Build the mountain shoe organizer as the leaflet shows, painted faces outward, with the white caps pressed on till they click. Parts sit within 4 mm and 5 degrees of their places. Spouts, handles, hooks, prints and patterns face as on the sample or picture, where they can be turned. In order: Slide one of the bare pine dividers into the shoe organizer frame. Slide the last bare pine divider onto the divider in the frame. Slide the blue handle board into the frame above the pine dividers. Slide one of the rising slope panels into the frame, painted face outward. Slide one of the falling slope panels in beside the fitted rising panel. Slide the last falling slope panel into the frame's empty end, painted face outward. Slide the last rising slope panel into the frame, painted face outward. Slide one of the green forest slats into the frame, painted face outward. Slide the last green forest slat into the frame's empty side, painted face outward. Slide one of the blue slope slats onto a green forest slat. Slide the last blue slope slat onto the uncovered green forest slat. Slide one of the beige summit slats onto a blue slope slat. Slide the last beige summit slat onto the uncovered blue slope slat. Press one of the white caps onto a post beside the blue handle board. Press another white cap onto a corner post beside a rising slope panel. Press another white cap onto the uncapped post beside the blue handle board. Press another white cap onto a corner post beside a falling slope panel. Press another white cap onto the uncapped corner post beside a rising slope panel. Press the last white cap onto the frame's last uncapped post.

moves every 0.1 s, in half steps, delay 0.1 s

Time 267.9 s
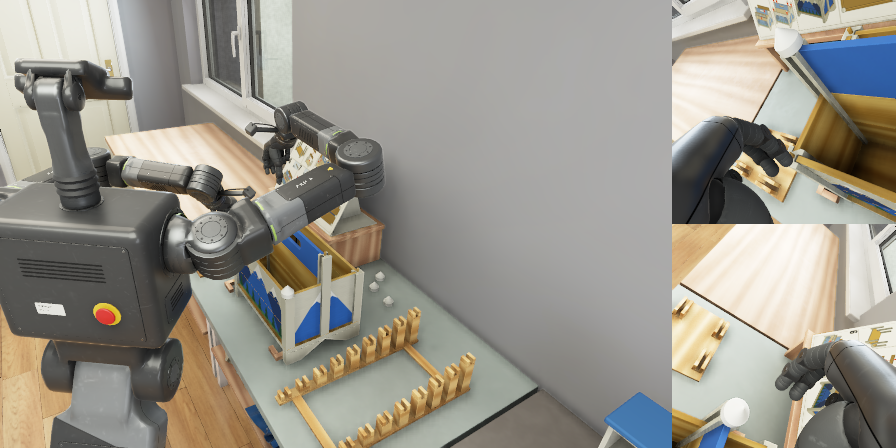C529 R458629560500600500455500589060t515509624i524584625m506584625r490540566l478539559e515585473 L430659530499600503494503400060t515491624i524416625m506416625r490460566l479461559e352612518

B497486569
B498487564
B498488558
B498489551
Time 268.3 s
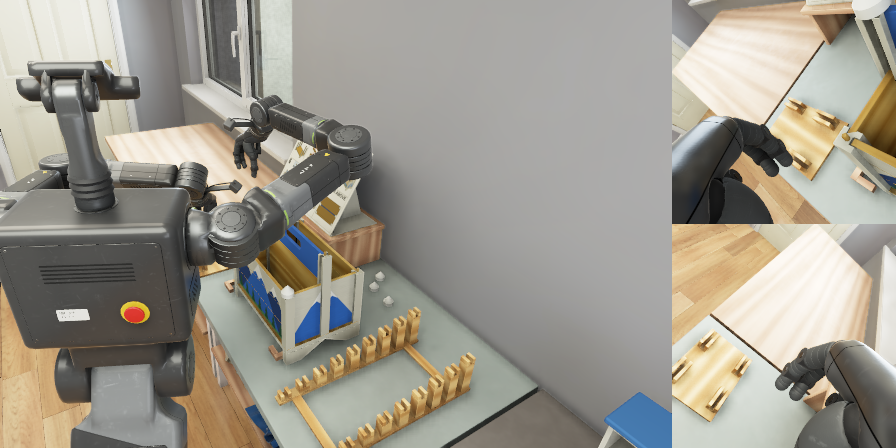C529 R437629569500600500439500579060t515509624i524584625m506584625r490540566l478539559e510585495 L416659534499600503514503401060t515491624i524416625m506416625r490460566l479461559e341612507

B498491543
B498492536
B498494527
B499496520
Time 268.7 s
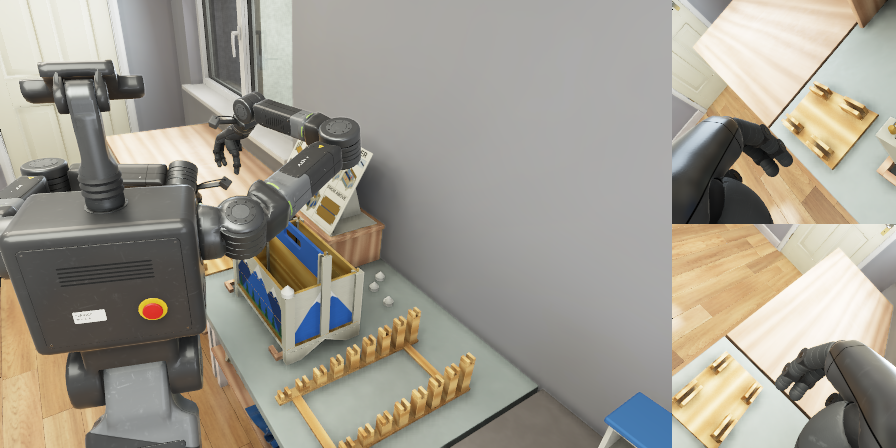C529 R424629572500600500430500571060t515509624i524584625m506584625r490540566l478539559e504585508 L407659535498600503525503403060t515491624i524416625m506416625r490460566l479461559e335612498

B500498511
hold
hold
hold
